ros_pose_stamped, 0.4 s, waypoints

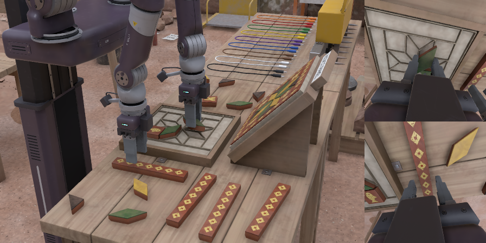R 287 -221 57, -1 1 -100, 2 -100 -1, 47. L 366 -18 72, 0 1 -100, 1 -100 -1, 33. Base. Camera 847 -1184 711, -36 81 -45, 92 39 -3
right_pose: {position: {x: 0.2865, y: -0.2209, z: 0.0571}, orientation: {x: -1.000, y: -0.009, z: 0.004, w: 0.003}}
right_gripper: {position: 0.0471}
left_pose: {position: {x: 0.3662, y: -0.0179, z: 0.0722}, orientation: {x: -1.000, y: -0.006, z: -0.001, w: 0.005}}
left_gripper: {position: 0.0327}
base: {forward: 0.0000, left: 0.0000, turn_left: 0.000}

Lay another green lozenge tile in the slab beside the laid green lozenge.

right_pose: {position: {x: 0.3189, y: -0.2187, z: 0.0273}, orientation: {x: -1.000, y: -0.010, z: 0.003, w: 0.003}}
left_pose: {position: {x: 0.3671, y: -0.0178, z: 0.0492}, orientation: {x: -1.000, y: -0.006, z: 0.002, w: 0.008}}
left_gripper: {position: 0.0228}
base: {forward: -0.0001, left: -0.0001, turn_left: 0.000}
